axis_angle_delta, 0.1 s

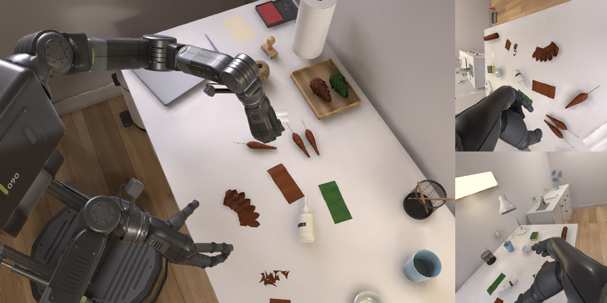R 496 22 323, 46 70 -55, 83 -56 -1, 96, tips 15 -12 123, 21 106 124, 4 106 125, -13 107 122, -28 104 102. L 524 387 173, 35 52 -78, -38 84 39, 22, tips 15 -21 125, 15 -72 126, 6 -44 74, -10 -40 66, -22 -38 59. Camera 624 -231 1165, -16 45 -88, 93 36 1

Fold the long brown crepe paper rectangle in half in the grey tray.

right position: 0.0 0.0 0.0
left position: 2.2 -1.4 -1.9; rotation: -0.60 -0.11 0.79 10.1; gripper: 2.2; thumb: 0.0 0.0 0.0; index: 0.0 -0.1 0.0; middle: 0.0 0.1 0.0; ring: 0.0 0.0 -0.1; little: 0.0 0.0 0.0
